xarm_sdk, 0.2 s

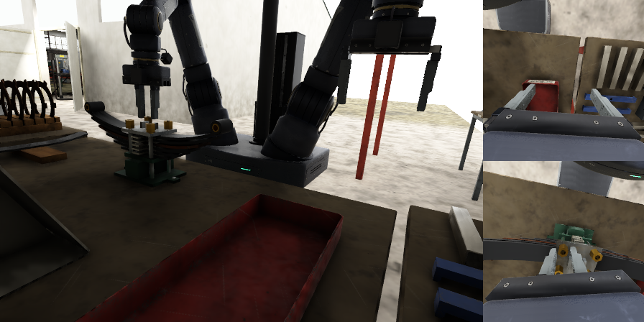R 392 -121 154, 0 0 -100, -27 96 0, 27. L 376 423 234, 0 0 -100, 0 100 0, 110. Base. Camera 914 484 258, -82 -49 -28, -53 85 5
right.set_servo_cartesian([391.5, -121.0, 153.8, -179.8, 0.0, -164.1])
right.set_gripper_position(211)
left.set_servo_cartesian([376.5, 423.2, 233.5, -179.9, -0.1, -180.0])
left.set_gripper_position(850)
base.move(0.0, 0.0, 0.0)

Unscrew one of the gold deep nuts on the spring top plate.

right.set_servo_cartesian([392.0, -121.9, 153.3, -179.8, -0.1, -195.1])
left.set_servo_cartesian([376.4, 423.0, 233.7, -179.9, -0.1, -180.0])
